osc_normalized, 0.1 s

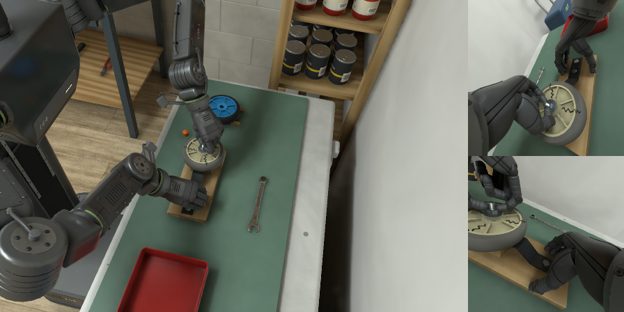R 455 -53 47, 1 37 -93, 100 -1 1, 65, tips 12 0 104, 17 78 106, 3 78 105, -10 78 102, -24 80 90. L 467 60 97, -2 2 -100, -75 66 2, 2, tips 15 -28 90, 15 -49 91, 5 -36 56, -8 -33 51, -17 -33 46. Base. Camera 636 -547 886, -9 60 -79, 98 21 5

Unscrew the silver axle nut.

[0.000, 0.000, 0.000, 0.000, 0.000, 0.000, -0.61, 0.000, 0.000, 0.000, 0.000, 0.000, 0.000, 0.000, 0.000, 0.000, 0.000, 0.000, 0.000, 0.000, 0.000, 0.000, 0.002, 0.004, 0.000, 0.011, -0.009, 0.325, 0.99, 0.000, 0.000, 0.000, 0.000, 0.000, 0.000, 0.000, 0.000, 0.000, 0.000, 0.000, 0.000, 0.000, 0.000, 0.000, 0.000, 0.000, 0.000]
